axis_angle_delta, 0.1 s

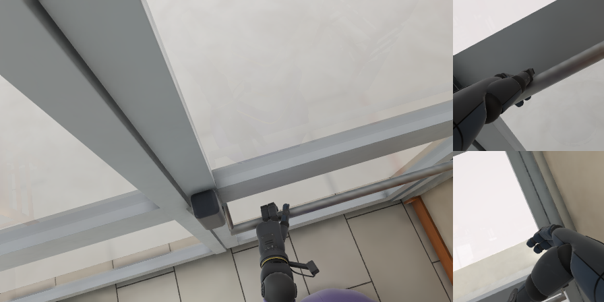R 426 -107 1337, -10 96 -27, 92 19 35, 83, tips 17 -11 104, 26 92 107, 7 92 107. L 227 501 987, 41 4 -91, -61 -72 -31, 0, tips 59 -81 68, 26 -78 102, 7 -78 102. Camera 64 477 1894, 29 25 -93, 49 -87 -8

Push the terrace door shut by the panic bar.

right position: 0.0 0.0 0.0; rotation: -0.16 -0.98 0.10 0.1
left position: -0.6 -0.6 0.9; rotation: 0.31 0.95 0.05 1.1; thumb: 0.1 0.4 0.4; index: 0.0 -0.1 0.0; middle: 0.0 0.1 0.0
